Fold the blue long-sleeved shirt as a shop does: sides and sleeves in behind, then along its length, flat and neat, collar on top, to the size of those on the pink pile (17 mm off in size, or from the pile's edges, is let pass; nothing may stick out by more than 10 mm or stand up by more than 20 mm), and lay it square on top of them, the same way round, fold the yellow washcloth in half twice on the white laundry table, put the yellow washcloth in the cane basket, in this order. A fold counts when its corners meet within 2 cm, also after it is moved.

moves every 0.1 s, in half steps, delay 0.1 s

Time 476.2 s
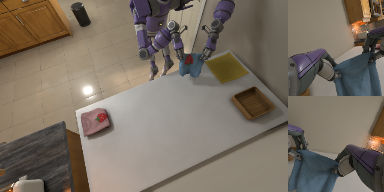C562 R549696432530585457490458410003t516537625i521557626m503554625r487549622e480713462 L581696429462585464509542590004t516466625i521445626m505447625r487453622e630635529

R513500465497492500500 L514500472499494498500
R516502458497492500500 L516502468497492500500
R514502456497492500500 L514502469497490500500e490498480
R514502459497490500500 L514504472497490500500e486492478
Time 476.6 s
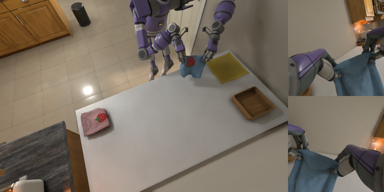C562 R552696424532585458496457410003t516538625i521557626m503554625r487549622e478712461 L585697422464585461504544590004t516466625i521445626m505447625r487453622e628636525

R511504462497488500500 L512502473497490500500e487494480
R511506464496488498500 L513504478497490500500e488496481
R511506469496490498500 L511506482497490500500e488492484
R508508474496490501500 L509508488496488501500
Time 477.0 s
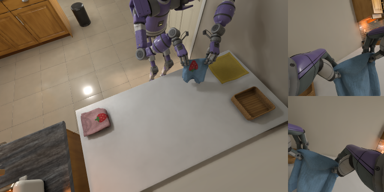C562 R555697417536584459502455411003t516538625i521557626m503554625r487549622e474711460 L587697417467584457498545589004t516466625i521445626m505447625r487453622e625635521

R504508479494488499500 L505508494496488501500
R503514485494486499500 L502514499494486499500
R502522489494486499500 L498520504494486499500
R501528492493486498500 L497528510494486499500
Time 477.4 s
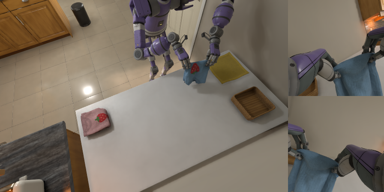C562 R556700412539582459511452413003t516538625i521557626m503554625r487549622e468712461 L588700416472582450490549587004t516466625i521445626m505447626r487453622e623634519

R498530494492486499500 L497532512493486498500e501516492
R497528500490486497500e460506510 L495530516492486499500e504520492
R495522506490490497500 L492522519492490499500e505518496
R491514517490492497500 L486514528490494497500e513522508
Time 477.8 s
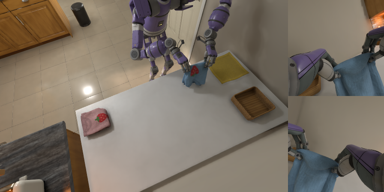C562 R556706412545579457519445419003t517538625i521557626m503554625r487549622e461714463 L587707419478579443481554582005t515465625i521445626m505446626r487453622e624637517

R487514532490494497500 L485514539489494496500e523536517
R483512543489496496500 L481512547489494498500e529544525
R479512549488494497500 L477512553489496498500e533554530
R478512547488494497500e476504518 L477512553488496497500e526556528
